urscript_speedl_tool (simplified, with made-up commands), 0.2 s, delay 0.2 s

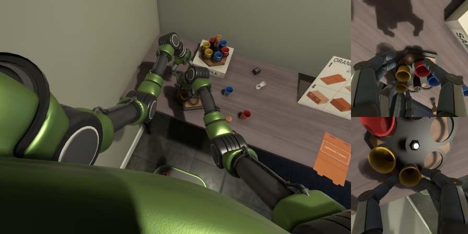R 49 815 487, 2 100 -2, 76 -3 -65, 45, tips 0 -31 145, 12 31 147, -12 30 147. L 36 785 620, -2 100 0, 97 2 25, 56, tips 0 37 146, 12 -36 147, -12 -36 146. Base. Camera 1716, 0 92 39, 100 0 0

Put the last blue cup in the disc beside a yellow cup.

right: speedl(in_tool([0.141, 0.111, -0.076, 0.01, -0.01, 0.30]), a=5)
right: rq_move(119)
right: set_thumb([0.000, 0.000, 0.000])
right: set_index([0.000, 0.000, 0.000])
right: set_middle([0.000, 0.000, 0.000])
left: speedl(in_tool([0.000, 0.000, 0.000, 0.00, 0.00, 0.00]), a=5)
left: rq_move(140)
left: set_thumb([0.000, 0.000, 0.000])
left: set_index([0.000, 0.000, 0.000])
left: set_middle([0.000, 0.000, 0.000])
set_base([0.000, 0.000, 0.00])
